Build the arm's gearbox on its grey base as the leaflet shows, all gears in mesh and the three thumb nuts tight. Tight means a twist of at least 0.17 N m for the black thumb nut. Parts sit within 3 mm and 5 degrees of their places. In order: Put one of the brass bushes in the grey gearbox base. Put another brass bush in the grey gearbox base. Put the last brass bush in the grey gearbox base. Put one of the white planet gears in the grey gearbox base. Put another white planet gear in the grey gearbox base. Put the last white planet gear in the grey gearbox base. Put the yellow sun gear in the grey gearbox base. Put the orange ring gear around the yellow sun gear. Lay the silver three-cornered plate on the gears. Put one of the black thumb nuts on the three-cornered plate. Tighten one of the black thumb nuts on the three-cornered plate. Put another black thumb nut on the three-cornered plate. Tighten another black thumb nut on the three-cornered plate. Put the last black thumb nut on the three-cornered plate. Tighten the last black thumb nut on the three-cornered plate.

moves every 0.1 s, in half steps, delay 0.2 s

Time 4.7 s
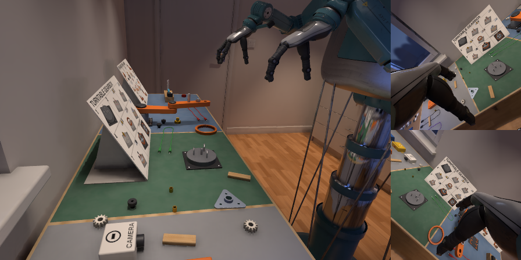C523 R543524495500600500403500476096t515488623i521606624m504606625e627486541 L565523403500600500597500524096t515512623i521394624m504394625e630517364

hold
L498500501
L493500504499504503500e492498490
L486498508496510509500e483494477
L476498511494516515500e474490462
L471500514494522517500e464482447
L467506514492528518500e453474432
L465516508491530517500e449464421
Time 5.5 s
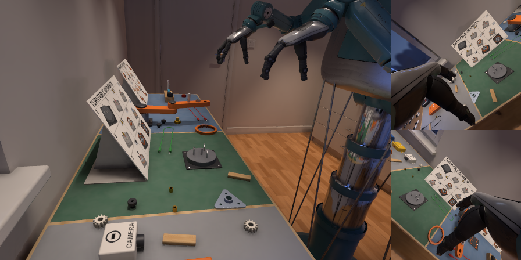C523 R543524495500600500403500476096t515488623i521606624m504606625e627486541 L562523404494600498598506517096t515512623i521394624m504394625e626516360

L466526496489530513500e446450411
L466538476489528509500e447436401
L466548450489524501500e453424396
L466554423493516495500e461412393
L467552395494508490500e471402395
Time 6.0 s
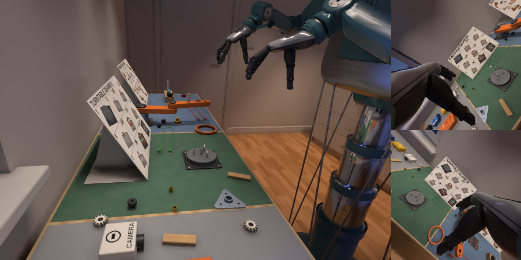C523 R543524495500600500403500476096t515488623i521606624m504606625e627486541 L553528404479597491598520490096t515512623i521394624m504394625e613505340

L468548369497498486500e485396399
L472536351500486484500e499396407
L478520341505478484500e512398418
L485506341507472484500e524406427
L491494352510468490500e531414437
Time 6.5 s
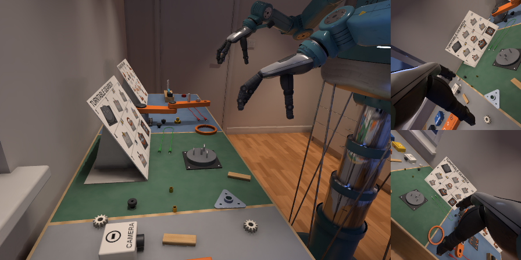C523 R543524495500600500403500476096t515488623i521606624m504606625e627486541 L545541371489599487599509489096t515512623i521394624m504394625e608475309

L496488369512468493500e532428450
L500484388513470495500e531444462
L501486412511474496500e529456470
L502488437510482497500e522466478
L502492462506488499500e516480487
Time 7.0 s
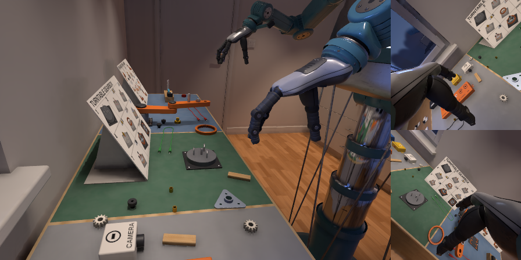C523 R543524495500600500403500476096t515488623i521606624m504606625e627486541 L543540339499600495599502514096t515512623i521394624m504394625e615459298

L500496484
L501498497
hold
L500500500
hold
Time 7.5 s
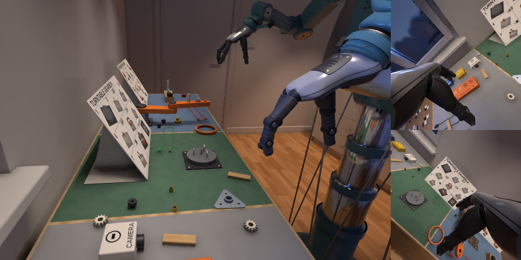C523 R543524495500600500403500476096t515488623i521606624m504606625e627486541 L544538330500600500597500523096t515512623i521394624m504394625e619455295

hold
R500500496500498500500
R499500489500496500500
R496500480498492501500
R493502472497486499500
R493502463497482499500
R494502456497480499500
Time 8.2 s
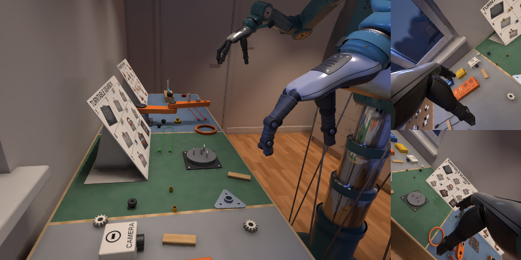C523 R543524493500600500404500473096t515488623i521606624m504606625e625486541 L544538329500600500597500523096t515512623i521394624m504394625e619455295

R493502451498476501500
R494500448498472501500
R496500447497470499500e462490498
R498502446497470499500e459482500
R500502450500468500500e457478501
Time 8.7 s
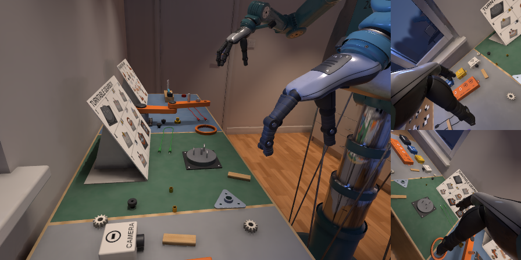C523 R541524481500600498411499455096t515488623i521606624m504606625e617485540 L544538329500600500597500523096t515512623i521394624m504394625e619455295

R502504455500468500500e457474501
R504504461503470501500e458468503
R504506470504470500500e461464504
R504508482504472500500e465460503
R504508495505474497500e472456507
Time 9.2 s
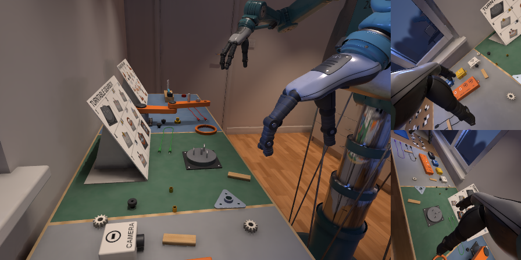C523 R541525469501600499427500431096t515488623i521606624m504606625e605479540 L544538329500600500597500523096t515512623i521394624m504394625e619455295

R504508507506478499500e477452508
R503510517506482499500e482450508
R501510527506486499500e490450510
R500510537506490499500e494450510
R498510547506492499500e501454511
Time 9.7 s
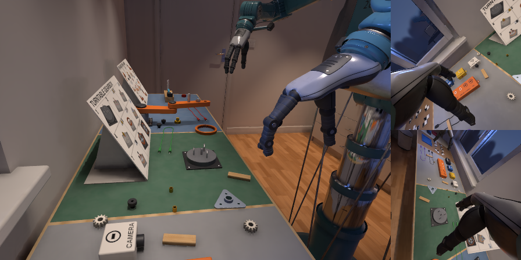C523 R542528468502600506444506417096t515488623i521606624m504606625e598468542 L544538329500600500597500523096t515512623i521394624m504394625e619455295

R498508554505496497500e510456513
R501508559503502498500e517460514
R500508562502506499500e522466515
R503508563502508499500e526474513
R503506563500508500500e530478513
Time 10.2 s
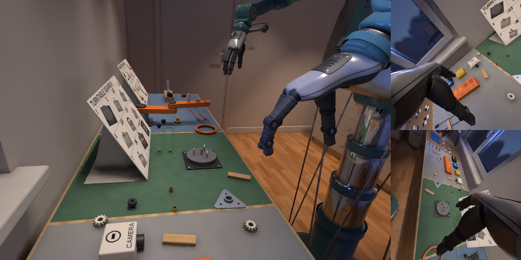C523 R542530481502599511448510415096t515488623i521606624m504606625e599456545 L544538329500600500597500523096t515512623i521394624m504394625e619455295

R505508559498510501500
R508510555497512502500
R509510552497514502500e530484509
R508512548495514503500e535500510 Le503502501
R509512541495512503500e534508508 Le501502502
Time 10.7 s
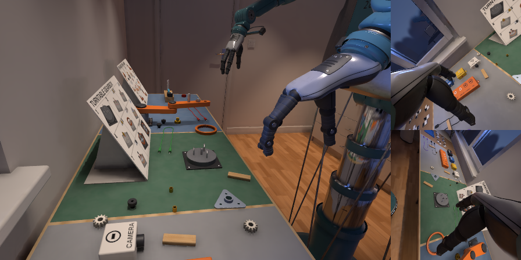C523 R543532497503600509441509420096t515488623i521606624m504606625e607449548 L544538329500600500597500523096t515512623i521394624m504394625e619455295

R509512536493512504500e532508505
R514518533492514502500e531510503
R514518524494512501500e527510503
R508512518496508500500e522510502
R505510513497506502500
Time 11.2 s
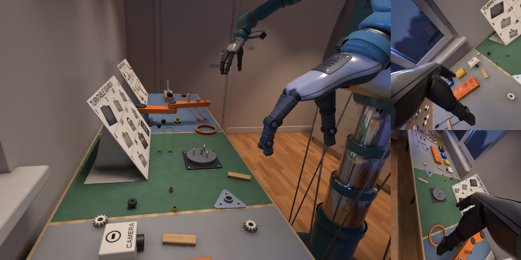C523 R545535507501600504432503427096t515488623i521606624m504606625e615450550 L544538329500600500597500523096t515512623i521394624m504394625e619455295

R506508510497506502500
R507508508
R503504505498502501500
hold
hold
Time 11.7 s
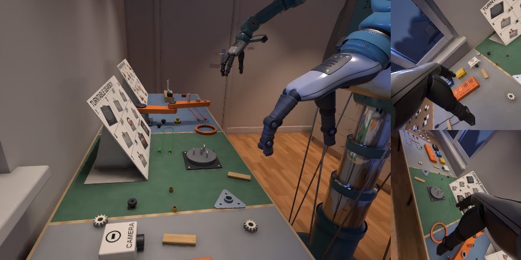C523 R547538510500600501428500431096t515488623i521606624m504606625e619451551 L544538329500600500597500523096t515512623i521394624m504394625e619455295

hold
hold
Re504508500
hold
Re507512501 L500498500e501500497
Le501502497
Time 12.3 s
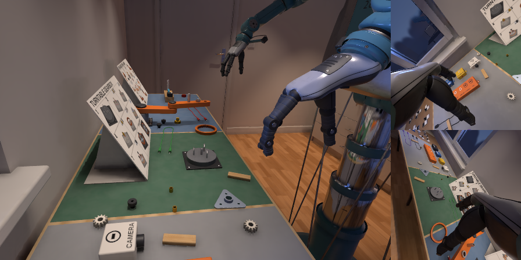C523 R547538510500600500428500431096t515488623i521606624m504606625e619452551 L544538330500600500597500523096t515512623i521394624m504394625e619455295

Re510512501
Re510516501 Le503506496
R500498500e512520500
Re512522500 Le504510495
Re512522500 Le504512495
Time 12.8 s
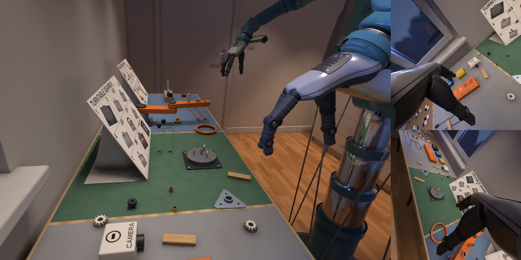C523 R547538510500600500428500431096t515488623i521606624m504606625e622456551 L544538330500600500597500523096t515512623i521394624m504394625e619457294

Re512526500 Le504514495
Re512528500 L500498500e505514493
Re512530500 Le505516493
Re513534499 Le505516493
Re513534499 Le506516494
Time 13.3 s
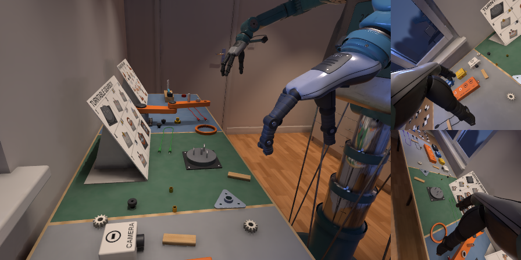C523 R547538510499600500428500431096t515488623i521606624m504606625e625461551 L544538330500600500597500523096t515512623i521394624m504394625e620459293

Re511532499 Le504516495
Re509530500 Le504518495
R500500500e509532500 Le503520494
Re511538499 Le505522493
Re510546497 Le505526493
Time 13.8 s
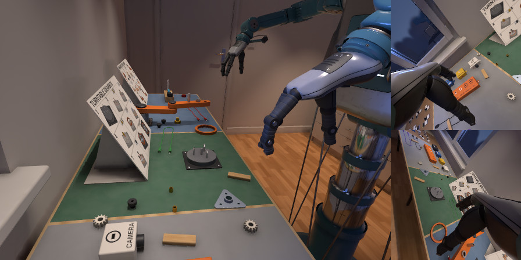C523 R547538510500600500428500431096t515488623i521606624m504606625e628470551 L544538329500600500597500523096t515512623i521394624m504394625e622464291

Re508546498 Le505526493
Re505546497 L500498500e505526493
Re505546497 Le505528493
Re503546498 Le503530494
Re501544497 Le503528494
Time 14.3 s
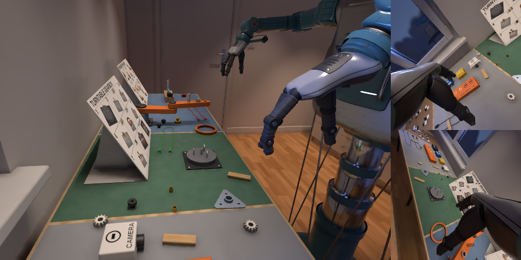C523 R547538510500600500428500431096t515488623i521606624m504606625e630481551 L544538330500600500597500523096t515512623i521394624m504394625e623471289

Re501540497 Le502526495
Re499536498 Le502526495
Re498532497 Le502524495
Re496536497 Le500524496
Re495534496 Le498524497
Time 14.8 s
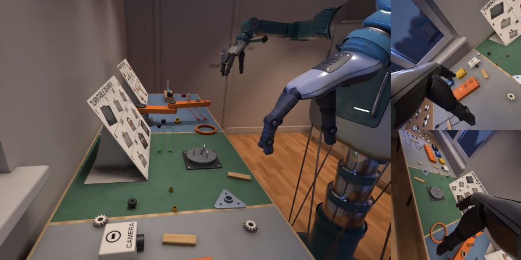C523 R547537510499600500428500431096t515488623i521606624m504606625e631492550 L544537330500600500597500523096t515512623i521394624m504394625e624478288

Re494538497 Le500526496
Re494540497 Le500528496
Re492540498 Le499528498
Re491542496 Le498530497
Re489544497 Le498534497
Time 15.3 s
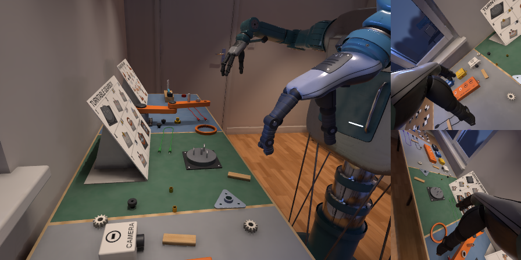C523 R547537510499600500428500431096t515488623i521606624m504606625e630502549 L544538329500600500597500523096t515512623i521394624m504394625e624485287

Re486544496 Le495534496
Re485544497 Le494534497
Re485542497 Le494530497
Re483538498 Le495528498
Re482538496 Le494530497
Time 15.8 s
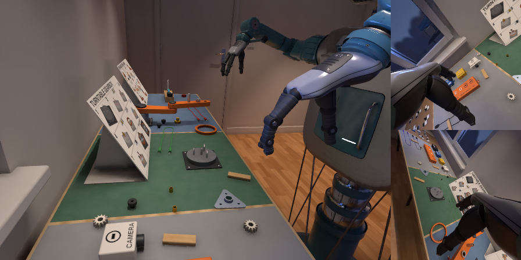C523 R547537510499600500428500431096t515488623i521606624m504606625e627513548 L544537329500600500597500523096t515512623i521394624m504394625e623493286

Re480542497 Le492532498
Re477542497 Le490532499
R500502500e476542497 Le490534499
R500502500e473542497 Le488534500
Re471538498 L500502500e488530500
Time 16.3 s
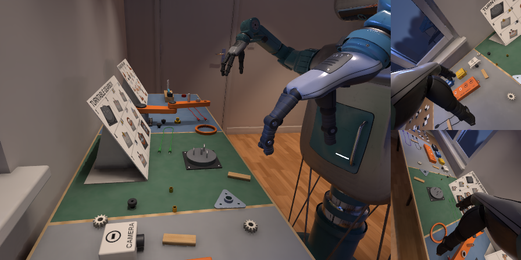C523 R547537510499600500428500431096t515488623i521606624m504606625e622524547 L544538329500600500597500523096t515512623i521394624m504394625e621502285

Re474532498 Le490526499
Re476528497 Le490524499
Re478526498 Le489522501
Re478524498 Le489522501
Re478522498 Le491518500
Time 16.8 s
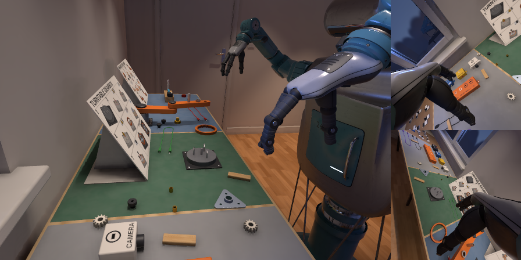C523 R547537510499600500428499431096t515488623i521606624m504606625e616533547 L544537330500600500597500523096t515512623i521394624m504394625e618509285

Re478520498 L500502500e491518500
Re480518497 Le491516500
Re481520499
R499502498e483516498 Le493512499
R500502500e486512499 Le493512499
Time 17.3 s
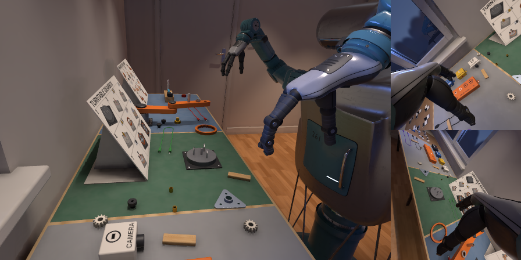C523 R547538510499600500428500431096t515488623i521606624m504606625e610539546 L544538329500600500597500523096t515512623i521394624m504394625e616514285

Re488510500 Le494512501
hold
R500502500e493508499
L500502500
hold
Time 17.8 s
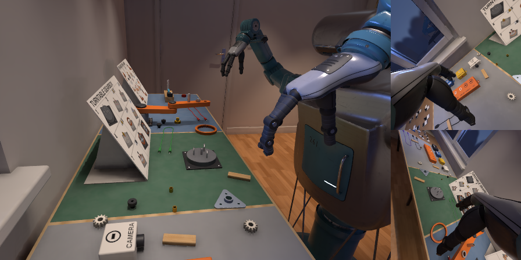C523 R547538510500600500428500431096t515488623i521606624m504606625e607542546 L544538329500600500597500523096t515512623i521394624m504394625e615517285

hold
hold
hold
Li501500500
L500500500i502500500m501500500
Li502500500m502500500
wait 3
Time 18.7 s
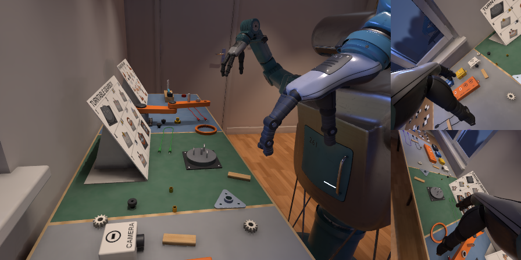C523 R547538510500600500428500431096t515488623i521606624m504606625e606543546 L544538329500600500597500523096t515512623i523395624m505394625e614517285

hold
hold
hold
Ri501500500
Ri502500500m501500500
Rm502500500
Ri502500500m502500500
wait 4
L495524475500514500500t500495501i501509501m500506500
L488548450500530500500t500490501i501514501m500511500
L486560434500536500500t500488501i500514500m500512500
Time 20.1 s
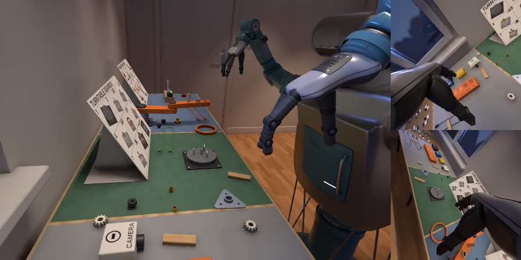C523 R547538510500600500428500431096t515488623i524605624m506606625e606543546 L544538329500600500598500522096t515512623i523395624m506394625e614517285

L486558434501536502500t500487500i500511500m500512500
L487558439501536502500t500488500i500512500m500512500
L486560437500536500500t500488500i500513500m500512500
L486560437498534501500t500487500i500512500m500512500
L487558436498534501500t500489500i500512500m500512500
